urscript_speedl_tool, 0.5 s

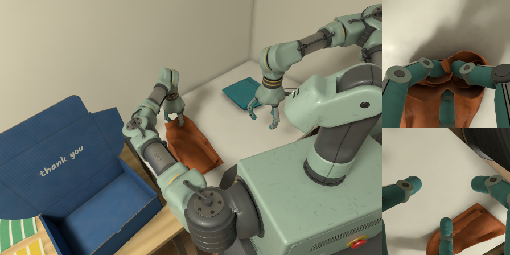R 206 606 622, 0 100 0, -74 0 -68, 68, tips 0 -42 147, 36 21 147, -36 21 147. L -147 733 768, 1 100 -1, 47 1 88, 7, tips 0 15 142, 9 -3 143, -9 -3 142. Base. Camera 785, -8 71 70, 99 11 0

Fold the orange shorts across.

speedl(in_tool([0.000, 0.000, 0.000, 0.00, 0.00, 0.00]), a=5) # right
rq_move(133) # right
set_thumb([0.000, 0.000, 0.000]) # right
set_index([0.000, 0.000, 0.000]) # right
set_middle([0.000, 0.000, 0.000]) # right
speedl(in_tool([-0.032, -0.018, -0.053, -0.04, 0.08, -0.01]), a=5) # left
rq_move(221) # left
set_thumb([0.000, 0.000, 0.000]) # left
set_index([0.000, 0.000, 0.000]) # left
set_middle([0.000, 0.000, 0.000]) # left
set_base([0.000, 0.000, 0.000])
